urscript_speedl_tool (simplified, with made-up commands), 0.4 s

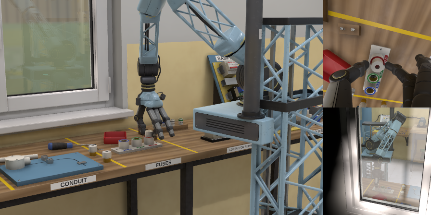R -57 479 2027, 0 100 0, 70 0 -71, 42, tips 0 -34 176, 30 108 169, 0 32 178, -30 108 170. Camera 547, 0 18 98, 100 0 0

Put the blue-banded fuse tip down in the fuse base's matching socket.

speedl(in_tool([0.014, -0.008, -0.068, 0.00, 0.00, -0.08]), a=5)
rq_move(188)
set_thumb([0.000, 0.007, 0.000])
set_index([0.000, 0.017, -0.015])
set_middle([0.000, -0.005, 0.000])
set_ring([0.000, 0.027, -0.023])
